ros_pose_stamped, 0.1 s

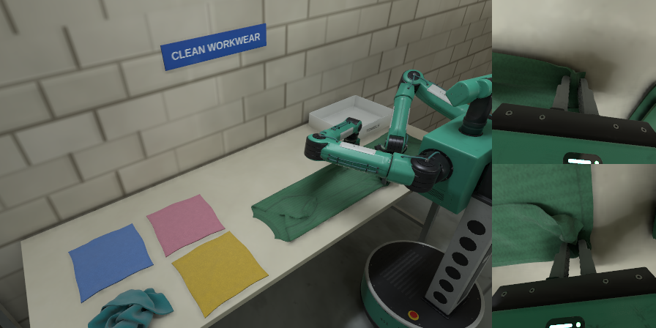R 291 83 17, -1 2 -100, 1 -100 -2, 15. L 529 87 17, 0 0 -100, 0 -100 0, 15. Base. Camera -368 1295 1025, 69 -43 -58, -56 -83 -5
right_pose: {position: {x: 0.2911, y: 0.0828, z: 0.0174}, orientation: {x: -1.000, y: -0.004, z: 0.005, w: 0.009}}
right_gripper: {position: 0.0152}
left_pose: {position: {x: 0.5293, y: 0.0873, z: 0.0167}, orientation: {x: 1.000, y: 0.001, z: -0.001, w: 0.000}}
left_gripper: {position: 0.0146}
base: {forward: 0.0000, left: 0.0000, turn_left: 0.000}

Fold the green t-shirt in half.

right_pose: {position: {x: 0.2915, y: 0.0848, z: 0.0167}, orientation: {x: -1.000, y: -0.004, z: 0.007, w: 0.013}}
right_gripper: {position: 0.0122}
left_pose: {position: {x: 0.5296, y: 0.0897, z: 0.0138}, orientation: {x: 1.000, y: 0.001, z: -0.003, w: -0.001}}
left_gripper: {position: 0.0127}
base: {forward: 0.0000, left: -0.0001, turn_left: 0.000}
